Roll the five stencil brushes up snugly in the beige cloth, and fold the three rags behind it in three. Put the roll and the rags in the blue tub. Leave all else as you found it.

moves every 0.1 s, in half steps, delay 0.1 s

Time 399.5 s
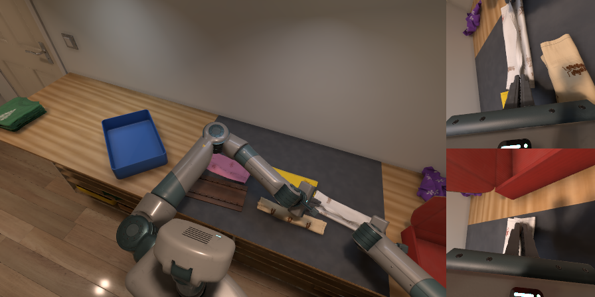C547 R660723347563569535461567437006e641657244 L609724379570566527461567437002e498664414

R494494497 L494494497
R492490495 L492492495
R487484491498500500500 L487484491500500502500
R484478484498500502504 L481478486498500502504
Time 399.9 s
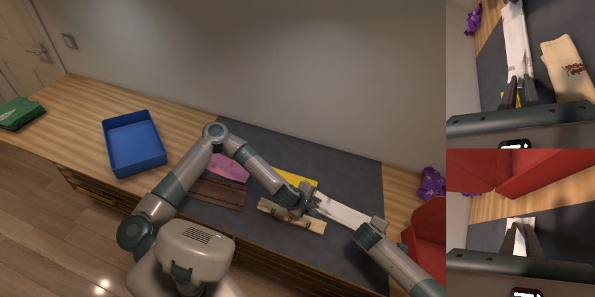C547 R660723347563569535461567437020e641657244 L609723379570566527462567437017e497664414

R480474482496500504500 L478474481496500504500
R480472480496500504500 L478474481
R483480486 L483480486496500502500
hold
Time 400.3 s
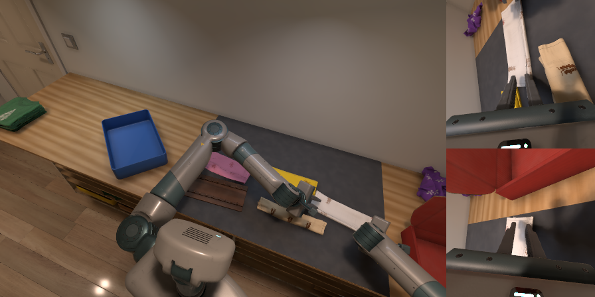C547 R658720344562571534460565435024e641656242 L606720376569567526461565435021e496661414

hold
hold
R496492500490488499500 L496492498490488501503
R494486497482476498504 L494486497480476502505
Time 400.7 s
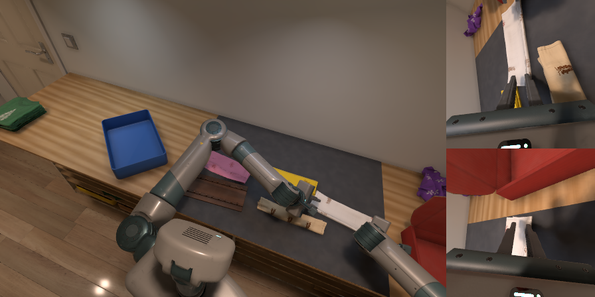C547 R657719343562571533460564435024e640655241 L605719375569568525460565435021e496660414

R494478495476466497500 L492480495472468503500e513494489
R494474495474462497504 L492476495468464502503e513488487
R492470495474460497500 L492472495468462502500e513488487
R492470495472460497500 L492470495468460502500e515494488
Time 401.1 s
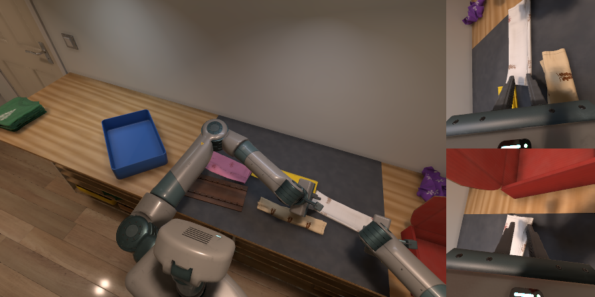C547 R656716343557575534472557423030e640654239 L604716375564572526470555422029e497659413

R492472495472460497500 L492472495468460502500e515498490
R494474495472460497504 L494474495468462502504
R498478498476458497500 L498480498470460503500
R502484500478456498500e495492487 L500486502474458501500
